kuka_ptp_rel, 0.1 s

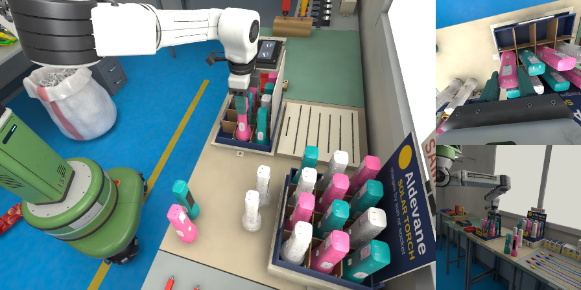R joints 54 94 -112 108 87 -68 75, 841 -94 157, 0 0 -100, 36 93 0, 38. Torso joints 515. Base. Camera 786 -618 630, -5 63 -78, 99 -6 -11

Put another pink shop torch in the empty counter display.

PTP_REL {A1 -0.14, A2 -0.84, A3 -0.62, A4 -0.45, A5 -0.88, A6 0.37, A7 0.04}
GRIP(0.1)
